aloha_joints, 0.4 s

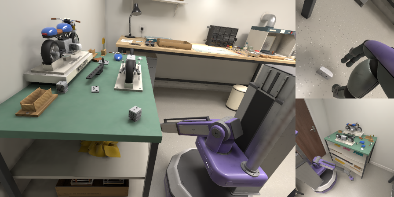R joints 59 54 186 -45 -30 71, 332 -576 85, 0 0 -100, -10 -100 0, 50, tips 15 15 122, 24 80 123, 7 80 123, -9 31 79, -18 32 70. Torso joints 176. Base. Camera 603 656 1201, -11 -87 -48, -99 7 11
[1.032, 0.944, 0.186, -0.778, -0.532, 1.236, 0.54, 0.015, 0.015, 0.122, 0.024, 0.080, 0.123, 0.007, 0.080, 0.123, -0.009, 0.031, 0.079, -0.018, 0.032, 0.070, 0.176, 0.000, 0.000, 0.000]

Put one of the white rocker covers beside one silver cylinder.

[1.032, 0.984, 0.168, -0.734, -0.560, 1.183, 0.54, 0.015, 0.015, 0.123, 0.023, 0.080, 0.123, 0.007, 0.080, 0.122, -0.009, 0.031, 0.078, -0.018, 0.032, 0.071, 0.145, 0.000, 0.000, 0.000]
